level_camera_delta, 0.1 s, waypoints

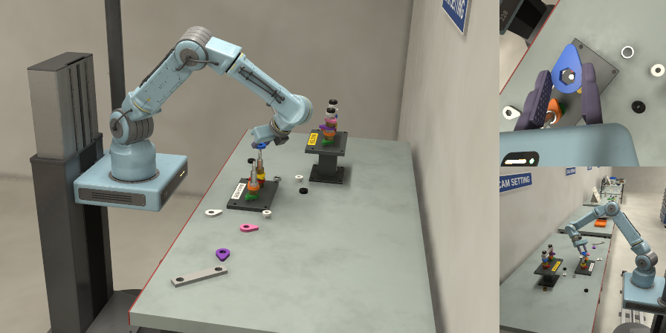R 61 623 1769, -40 71 58, 82 -1 58, 34. Base. Camera 783, 1 37 93, 100 -2 0

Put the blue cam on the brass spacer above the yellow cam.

R500519499500498500490 B500500500
